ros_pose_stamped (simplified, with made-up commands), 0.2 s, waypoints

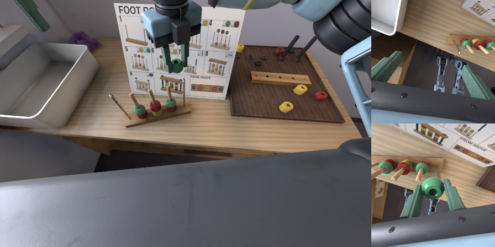R 508 -11 971, -1 -1 -100, 42 -91 0, 38. L 498 295 1085, -9 0 -100, 0 -100 0, 110. Base. Head -6 63. Camera 203 -6 1203, 45 -4 -89, -10 -100 0
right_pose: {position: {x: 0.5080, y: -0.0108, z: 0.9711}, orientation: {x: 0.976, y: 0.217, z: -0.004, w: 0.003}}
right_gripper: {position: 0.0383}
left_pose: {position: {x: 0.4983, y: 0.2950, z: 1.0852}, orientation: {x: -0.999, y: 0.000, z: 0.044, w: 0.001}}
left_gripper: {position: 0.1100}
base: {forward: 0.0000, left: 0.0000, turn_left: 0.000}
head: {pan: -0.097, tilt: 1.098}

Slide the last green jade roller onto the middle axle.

right_pose: {position: {x: 0.4915, y: 0.0460, z: 0.9641}, orientation: {x: 0.977, y: 0.212, z: -0.003, w: -0.002}}
right_gripper: {position: 0.0322}
base: {forward: -0.0002, left: -0.0001, turn_left: 0.000}
